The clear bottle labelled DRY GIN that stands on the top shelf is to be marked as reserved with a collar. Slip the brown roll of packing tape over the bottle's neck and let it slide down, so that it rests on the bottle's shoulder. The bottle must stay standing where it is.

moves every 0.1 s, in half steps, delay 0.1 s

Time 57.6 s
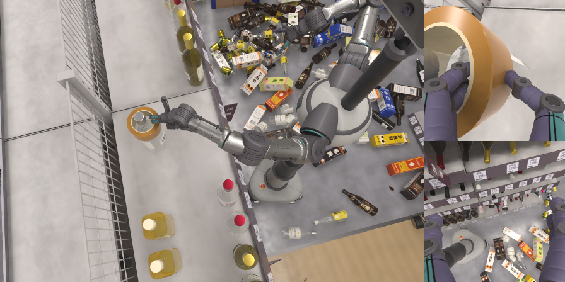C572 R557759431435576504496492600083t500450596i508549597m492549597e636724450 L445742346436571529575551542014t500513595i508485597m492490596e523715310

hold
hold
L502498499499500498500t500483492i500515494m500513494
Lt500494498i500505499m500505499
Lt500501500i500499500m500499500
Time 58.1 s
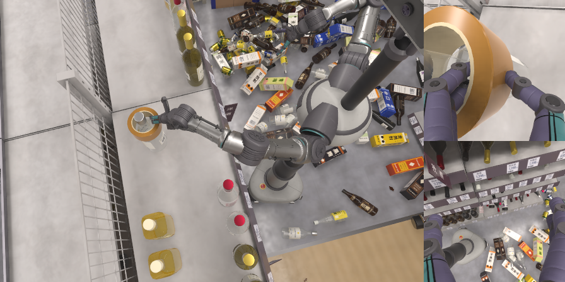C572 R557759431435576504496492600083t500450596i508549597m492549597e636724450 L446742346437572529576550542015t500513595i508485597m492490596e523715310

hold
hold
Lt500500499i500499500m500499500
Lt500502500i500498500m500497500
Lt500504500i500496500m500495500
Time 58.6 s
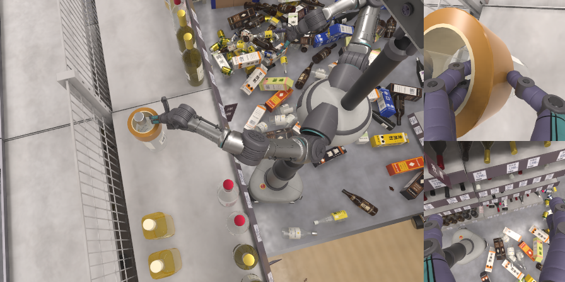C572 R557759431435576504496492600083t500450596i508549597m492549597e636724450 L445742346437572529576550542020t500516595i508483597m492487597e523715310

Lm500497499
Lt500502500i500498500m500496500
L499498498t500501500i500500499m500496500
L499486498i500501500
L502474499t500501501
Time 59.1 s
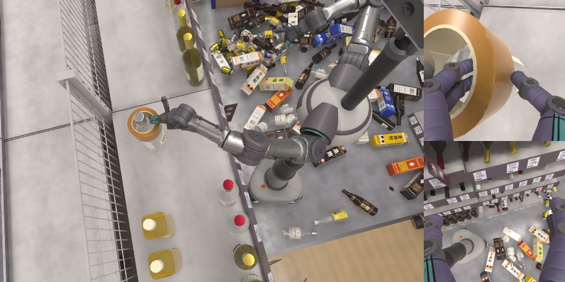C572 R557759431435576504496492600083t500450596i508549597m492549597e636724450 L445741346437572529576550542027t500519595i508480597m492482596e523715310

L505464503
L507458504
L514452506
L524450511
L537456520
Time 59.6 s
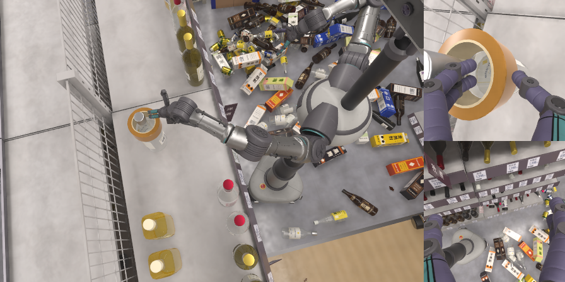C572 R557759431435576504496492600083t500450596i508549597m492549597e636724450 L448730347437572529576550542029t500520596i508480597m492480596e524712313

L550460527
L562466532
L569476536
L561486530
L545492524
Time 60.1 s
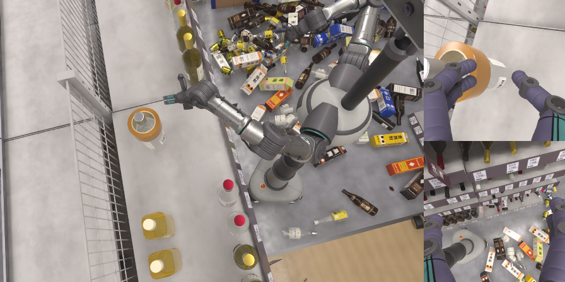C572 R557759431435576504496492600083t500450596i508549597m492549597e636724450 L465721356437572529576550542029t500520596i508480597m492480596e536701310

L525496513
hold
hold
hold
hold
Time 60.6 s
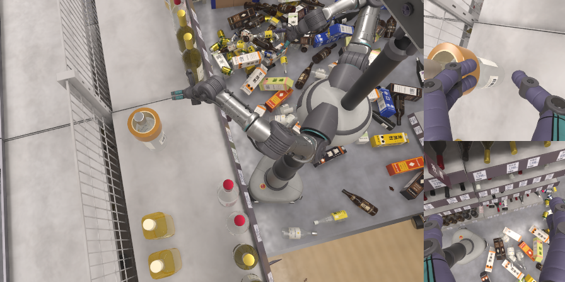C572 R557759431435576504496492600083t500450596i508549597m492549597e636724450 L468721357437572529576550542029t500520596i508480597m492480596e538699310

hold
hold
hold
hold
hold
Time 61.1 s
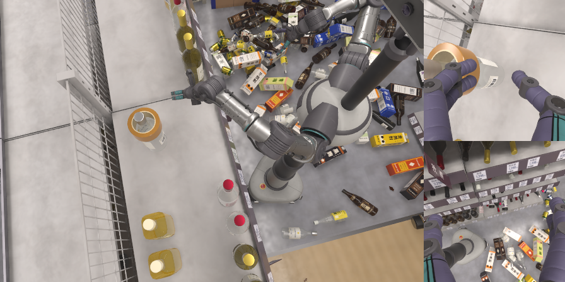C572 R557759431435576504496492600083t500450596i508549597m492549597e636724450 L468721357437572529576550542029t500520596i508480597m492480596e538699310

hold
hold
hold
hold
hold
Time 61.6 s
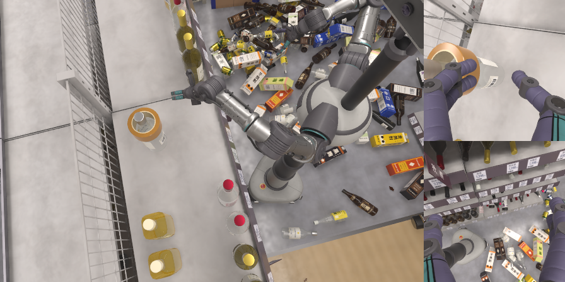C572 R557759431435576504496492600083t500450596i508549597m492549597e636724450 L468721357437572529576550542029t500520596i508480597m492480596e538699310

done
